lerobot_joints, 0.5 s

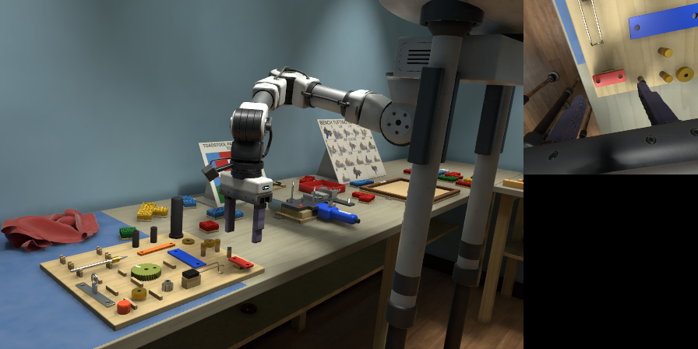R joints -3 100 -99 127 -87 77 35, 396 348 91, -1 0 -100, 100 7 -1, 71. Torso joints 616. Base. Camera -254 925 397, 71 -68 -20, -68 -73 7
{"j1.pos": -3.2, "j2.pos": 100.1, "j3.pos": -98.8, "j4.pos": 127.3, "j5.pos": -86.7, "j6.pos": 76.8, "j7.pos": 35.2, "grip.pos": 64, "t1.pos": 616.2, "forward.pos": 0.0, "left.pos": 0.0, "turn_left.pos": 0.0}

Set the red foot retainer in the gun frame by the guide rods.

{"j1.pos": -4.0, "j2.pos": 99.0, "j3.pos": -100.8, "j4.pos": 127.0, "j5.pos": -88.8, "j6.pos": 75.7, "j7.pos": 35.9, "grip.pos": 64, "t1.pos": 616.2, "forward.pos": -0.2, "left.pos": 0.0, "turn_left.pos": 0.0}
